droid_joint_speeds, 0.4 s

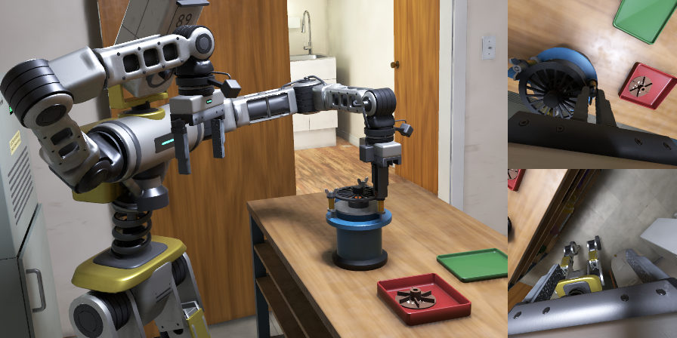R joints 143 48 -104 119 -47 97 -111, 296 -171 1224, 0 0 -100, 0 -100 0, 110. L joints 98 47 -94 86 -84 93 85, 500 261 1051, 0 0 -100, 72 -69 0, 13. Torso joints 461. Base. Camera 910 -1142 1497, -45 86 -25, 89 45 -6

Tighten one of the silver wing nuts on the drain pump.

[0.00, 0.00, 0.00, 0.00, 0.00, 0.00, 0.00, 0.00, -0.02, 0.00, 0.02, 0.00, -0.01, 0.01, -0.50, 1.00, 0.000, 0.000, 0.000, 0.000]
